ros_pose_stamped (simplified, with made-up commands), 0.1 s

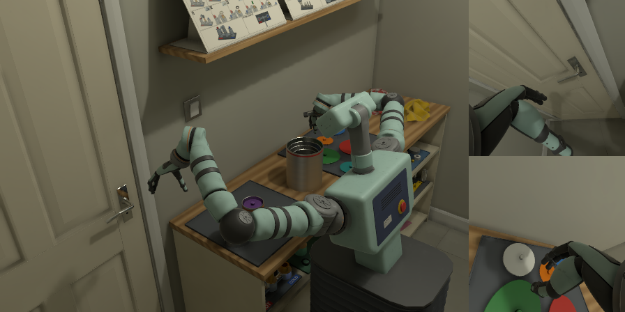R 567 -481 147, 1 0 -100, 73 -68 0, 34, tips 13 16 105, 20 63 105, 6 63 105. L 472 465 365, 0 0 -100, -80 -61 0, 81, tips 13 10 103, 18 -89 104, 3 -90 105. Base. Camera -514 1194 1168, 60 -62 -50, -74 -66 -6
right_pose: {position: {x: 0.5666, y: -0.4813, z: 0.1473}, orientation: {x: -0.917, y: -0.398, z: -0.004, w: 0.001}}
right_gripper: {position: 0.0341}
right_thumb: {thumb_x: 0.0130, thumb_y: 0.0160, thumb_z: 0.1046}
right_index: {index_x: 0.0201, index_y: 0.0629, index_z: 0.1051}
right_middle: {middle_x: 0.0056, middle_y: 0.0625, middle_z: 0.1053}
left_pose: {position: {x: 0.4721, y: 0.4654, z: 0.3652}, orientation: {x: 0.896, y: -0.444, z: 0.001, w: 0.001}}
left_gripper: {position: 0.0806}
left_thumb: {thumb_x: 0.0127, thumb_y: 0.0103, thumb_z: 0.1033}
left_index: {index_x: 0.0178, index_y: -0.0890, index_z: 0.1043}
left_middle: {middle_x: 0.0034, middle_y: -0.0895, middle_z: 0.1052}
base: {forward: 0.0000, left: 0.0000, turn_left: 0.000}

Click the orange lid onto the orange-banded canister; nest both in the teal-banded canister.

right_pose: {position: {x: 0.5759, y: -0.5296, z: 0.1206}, orientation: {x: -0.930, y: -0.367, z: -0.002, w: -0.001}}
right_gripper: {position: 0.0344}
right_thumb: {thumb_x: 0.0132, thumb_y: 0.0158, thumb_z: 0.1046}
right_middle: {middle_x: 0.0056, middle_y: 0.0624, middle_z: 0.1053}
left_pose: {position: {x: 0.4724, y: 0.4656, z: 0.3650}, orientation: {x: 0.896, y: -0.444, z: 0.001, w: 0.001}}
base: {forward: 0.0000, left: 0.0001, turn_left: 0.000}
